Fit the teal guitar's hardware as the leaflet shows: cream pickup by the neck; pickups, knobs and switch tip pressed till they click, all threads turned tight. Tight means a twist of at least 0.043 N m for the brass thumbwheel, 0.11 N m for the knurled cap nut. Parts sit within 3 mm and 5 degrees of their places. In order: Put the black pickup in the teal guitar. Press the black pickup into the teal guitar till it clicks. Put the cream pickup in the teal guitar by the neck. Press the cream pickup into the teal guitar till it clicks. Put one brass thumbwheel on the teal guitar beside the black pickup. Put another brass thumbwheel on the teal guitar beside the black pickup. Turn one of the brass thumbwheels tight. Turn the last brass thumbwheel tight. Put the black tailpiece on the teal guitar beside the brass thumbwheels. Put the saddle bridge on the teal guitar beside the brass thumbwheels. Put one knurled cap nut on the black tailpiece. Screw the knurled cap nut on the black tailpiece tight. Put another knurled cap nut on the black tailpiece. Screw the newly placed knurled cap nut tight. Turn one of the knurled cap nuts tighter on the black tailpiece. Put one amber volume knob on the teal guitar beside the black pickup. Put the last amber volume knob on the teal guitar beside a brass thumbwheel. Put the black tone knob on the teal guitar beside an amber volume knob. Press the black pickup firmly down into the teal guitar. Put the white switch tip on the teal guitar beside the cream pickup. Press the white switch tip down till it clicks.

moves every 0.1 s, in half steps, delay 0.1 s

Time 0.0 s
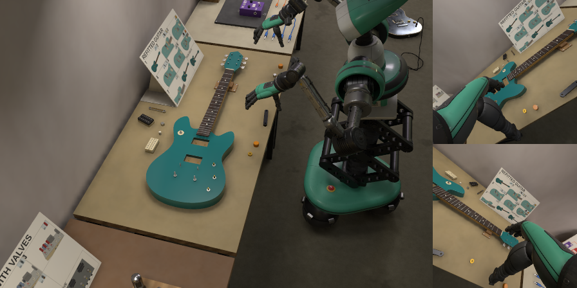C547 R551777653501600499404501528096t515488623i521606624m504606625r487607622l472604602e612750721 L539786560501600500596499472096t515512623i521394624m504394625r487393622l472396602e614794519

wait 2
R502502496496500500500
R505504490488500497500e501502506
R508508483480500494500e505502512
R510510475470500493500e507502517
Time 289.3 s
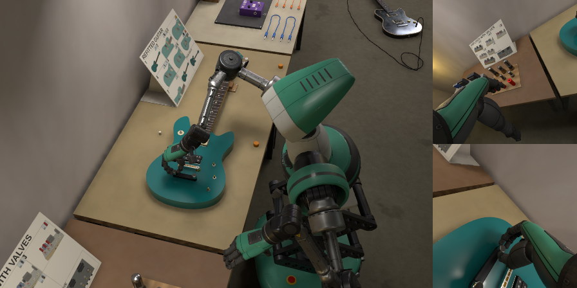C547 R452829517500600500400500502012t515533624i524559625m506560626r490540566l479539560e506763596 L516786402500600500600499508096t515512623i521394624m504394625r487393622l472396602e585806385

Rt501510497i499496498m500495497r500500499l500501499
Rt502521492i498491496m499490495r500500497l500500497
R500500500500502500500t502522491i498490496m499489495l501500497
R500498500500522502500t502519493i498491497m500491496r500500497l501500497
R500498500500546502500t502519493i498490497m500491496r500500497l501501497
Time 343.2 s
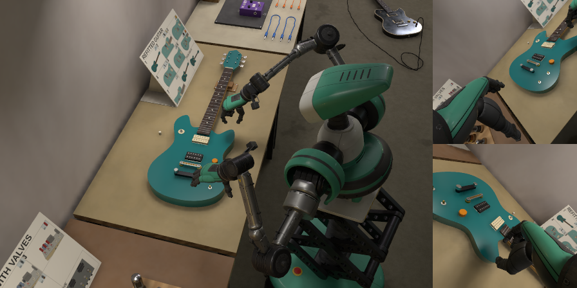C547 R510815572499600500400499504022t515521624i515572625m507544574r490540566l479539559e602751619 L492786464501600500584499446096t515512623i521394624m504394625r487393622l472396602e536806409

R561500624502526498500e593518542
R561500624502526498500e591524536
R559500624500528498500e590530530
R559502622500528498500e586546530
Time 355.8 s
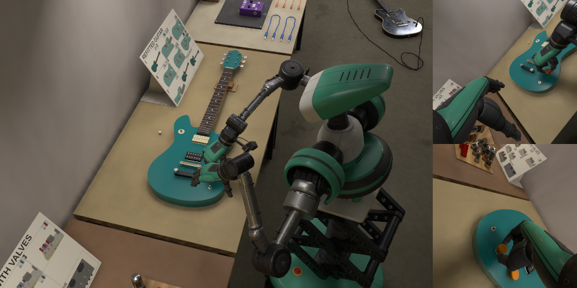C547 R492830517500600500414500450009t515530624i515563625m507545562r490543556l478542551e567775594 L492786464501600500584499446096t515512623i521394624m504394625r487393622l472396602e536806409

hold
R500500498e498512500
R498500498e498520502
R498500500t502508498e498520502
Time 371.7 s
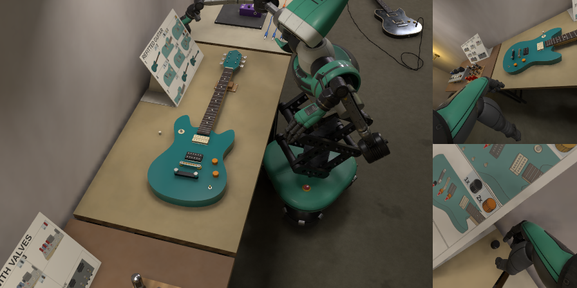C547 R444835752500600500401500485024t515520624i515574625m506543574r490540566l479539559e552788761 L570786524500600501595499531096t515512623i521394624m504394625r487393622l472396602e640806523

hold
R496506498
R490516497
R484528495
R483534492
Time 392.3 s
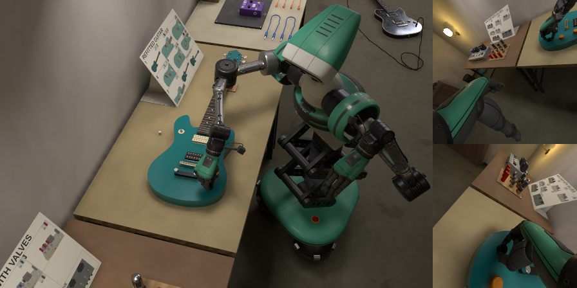C547 R487834502500600499451499413008t515531624i516561625m507545563r490543556l478542551e503783609 L594786466500600501587500550096t515512623i521394624m504394625r487393622l472396602e662806480

R500518502
R500522502
R500524500
hold
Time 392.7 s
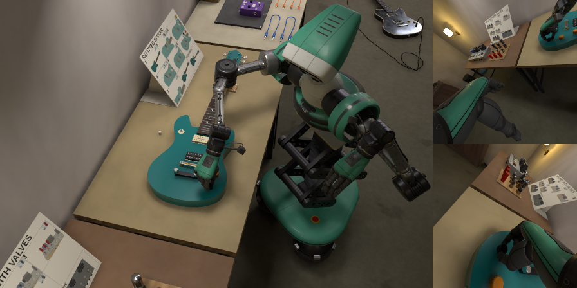C547 R487834502499600499451499413007t515531624i515561625m507545563r490543556l478542551e503784609 L594786466500600500587500550096t515512623i521394624m504394625r487393622l472396602e662806480

R500522500t503529488
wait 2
R500516500
R500512500
R500508500
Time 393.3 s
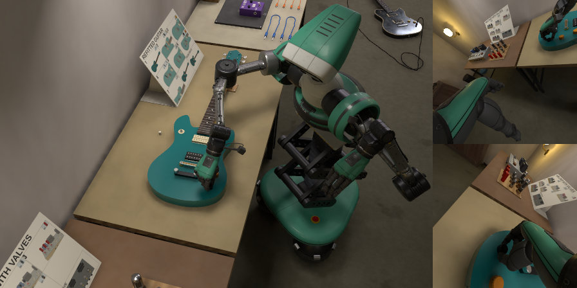C547 R487834502499600499450499413007t514531624i515561625m507545563r490543556l478542551e503784609 L594786467500600500587500550096t515512623i521394624m504394625r487393622l472396602e662806480

R500502500
R500498500
R500494500
hold
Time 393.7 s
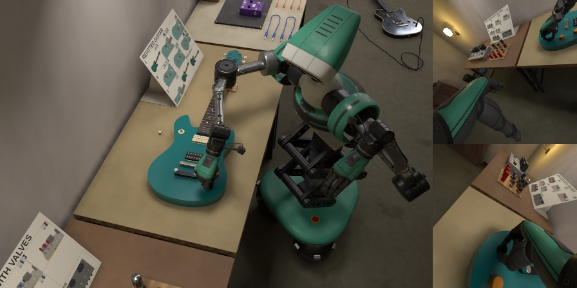C547 R487834502500600500450500413008t515531624i515561625m507545563r490543556l478542551e502784609 L593786466500600501587499550096t515512623i521394624m504394625r487393622l472396602e662806480

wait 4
R500498500
R500500500t502522492i504479492
Rt500508498i501493498
Rt500499500i500501500
Rt500499500i499501500
Rt500499500i500502500
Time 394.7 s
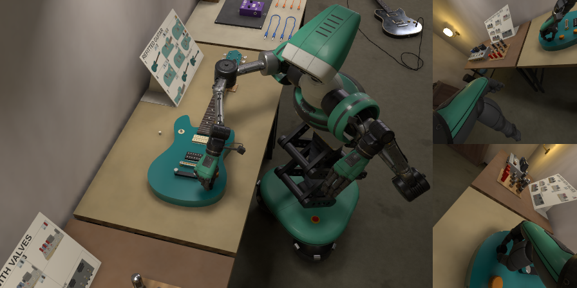C547 R487834502500600500450500413011t515529624i516563625m507545563r490543556l478542551e503784609 L593786466500600501587500550096t515512623i521394624m504394625r487393622l472396602e662806480

Rt500499500i500502500
Rt500494500i500506500m500500502r500499502l500499501
Rt500493500i500506500m500499505r500497503
Rt500495500m500500506r500498506l500499504
Rt500499500m500500506r500499504l500499503
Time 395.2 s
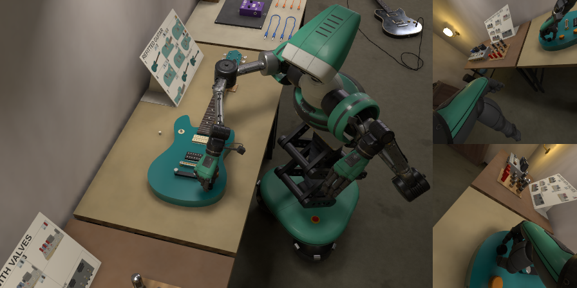C547 R487834502500600500451500413021t515522624i515570625m507545567r490540559l478541552e503784609 L593786466500600501587499550096t515512623i521394624m504394625r487393622l472396602e662806480

R500498500m499500505r500500503l501499506
R500484502m499499504r500500502
R498468504500502500500i499501500m500499503r500500502l501499504
R486460521500514500500r500500502l500500502e497474514
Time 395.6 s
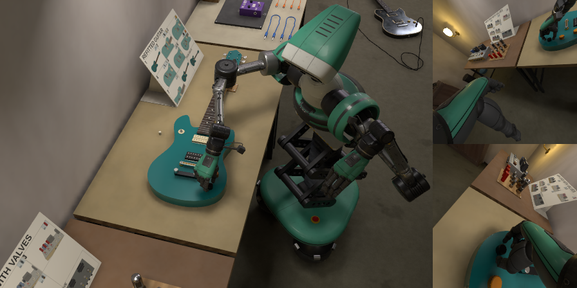C547 R487832503500600500450500413020t515522624i516571625m506544572r490540563l479539558e503783609 L593786466500600501587499550096t515512623i521394624m504394625r487393622l472396602e662806480

R470466542500530500500t500497500i500504500r500500502l500500501e493470530
R456478562500542500500t500491500i500509500m500500501r500500502e488474541
R449492572500548500500t500486500i500513500e488484545
R447498574500550500500t500485500i500514500e488490543
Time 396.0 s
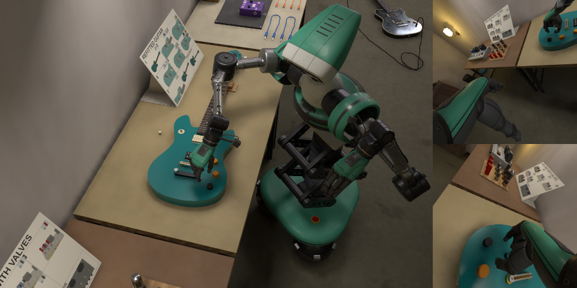C547 R479826513500600500430500429033t515514624i515580625m506544574r490540565l479539559e501778616 L594786466500600501587499550096t515512623i521394624m504394625r487393622l472396602e662806480

R445498573500552500500e492486541
R447500574500552500500
R447496574500552500500
R447500576502550500500
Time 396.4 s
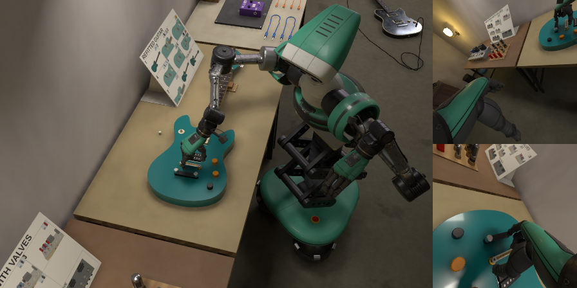C547 R468826528500600499409500458048t515504624i515589625m506544574r490540566l479539559e499776624 L593786466500600501587500550096t515512623i521394624m504394625r487393622l472396602e662806480

R449502572502548500500
R461516555502538500500
R475530534500524500500
R488536517502512500500e498510500
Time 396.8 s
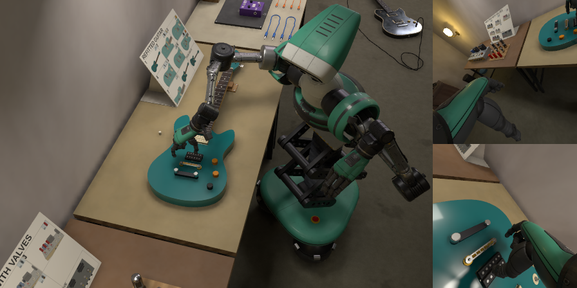C547 R461828539500600500402500482048t515504624i515589625m506544574r490540566l479539559e498776628 L593786466500600501587500550096t515512623i521394624m504394625r487393622l472396602e662806480

R495528506e500504498
R500516500
hold
hold
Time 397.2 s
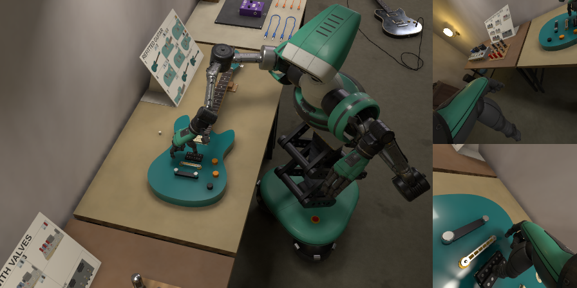C547 R460832540500600500401500486048t515504624i515589625m506544574r490540566l479539559e498778628 L594786466500600501587500550096t515512623i521394624m504394625r487393622l472396602e662806480

hold
Rt500501500
R502506500500500502500
hold
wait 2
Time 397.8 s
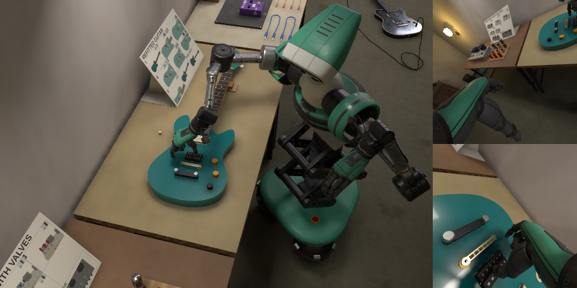C547 R460832540500600500401500486048t514504624i515589625m506544574r490540566l479539559e498778628 L594786466500600501587500550096t515512623i521394624m504394625r487393622l472396602e662806480

R500510500t501501500
R500512500
R500516500t502501501
R500518500
R500520500t502502501
R502524500
R502528500
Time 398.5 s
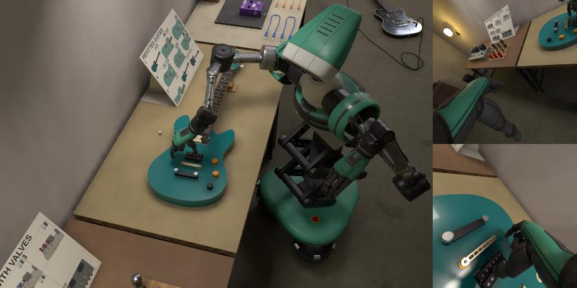C547 R460832540501600499401501486048t514503624i515589625m506544574r490540566l479539559e498778628 L594786466500600500587500550096t515512623i521394624m504394625r487393622l472396602e662806480

R502530500
R502532500
R502536500
Rt503502500
hold
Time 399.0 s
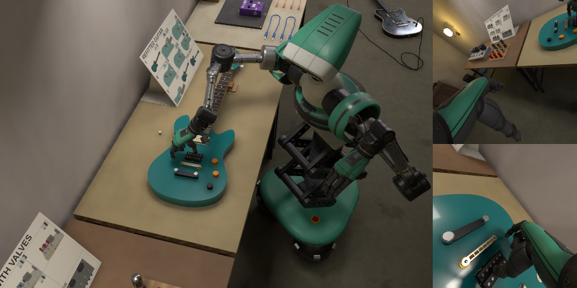C547 R460833540502600499401502486048t514504624i515589625m506544574r490540566l479539559e498778628 L594786466500600500587500550096t515512623i521394624m504394625r487393622l472396602e662806480

Rt503503501
Rt504503501
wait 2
R500524500
R500514500
R500502500
R502488500t504503501
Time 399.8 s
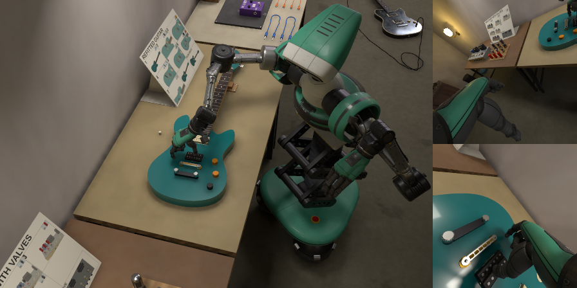C547 R460833540503600500401503486048t514504624i515589625m506544574r490540566l479539559e498779628 L594786466500600501587500550096t515512623i521394624m504394625r487393622l472396602e662806480

R502466500
R498444502t500500501e504474502
R486426519500496502500t498498500e504466520
R470422542500492500500t497498499e502470540
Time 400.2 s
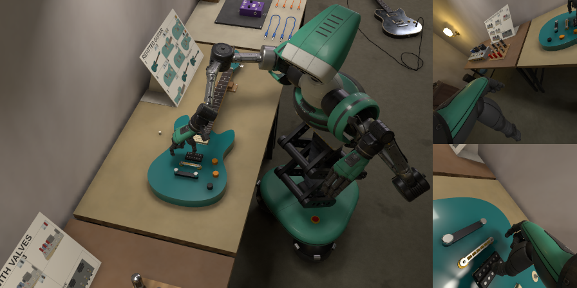C547 R459825541500600500401500485046t518506625i515589625m506544574r490540566l479539559e499774630 L594786466500600501587500550096t515512623i521394624m504394625r487393622l472396602e662806480

R449442574500486500500e500486570
R433472596500482498500i500496500e500504588
R424492610500480498500t500505500i500491500e504514595
R424500610500480500500t500511500i500487500e508514587
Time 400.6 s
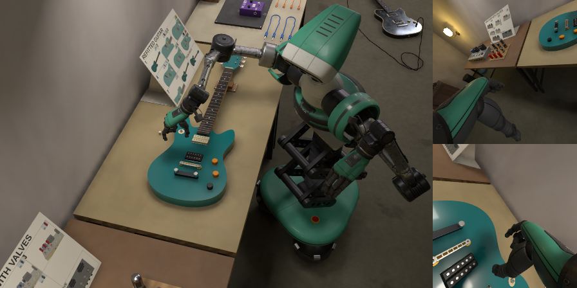C547 R449815556500600500403500475046t515505624i515587625m506544574r490540566l479539559e499774646 L594786466500600501587500550096t515512623i521394624m504394625r487393622l472396602e662806480

R424502608500480500500t500512500i500487500
R426506608500480500500t500511500i500488500
R431528602500482498500t500509500i500490500
R438554589502484500500t500509500i500496500
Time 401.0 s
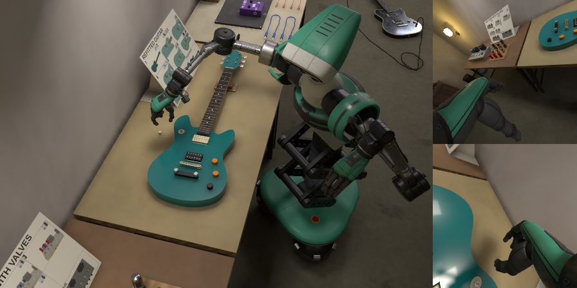C547 R436815575500600500407500463026t515517624i515572625m506544574r490540566l479539559e501776657 L594786466500600501587500550096t515512623i521394624m504394625r487393622l472396602e662806480

R459578557502488500500t500500499i500498500
R482584526t501510498i502487497m500500498r500500499l500500499e503524514
R497570506t500503500i500498500m499500500r500500501l500500501
R500548502m500500501
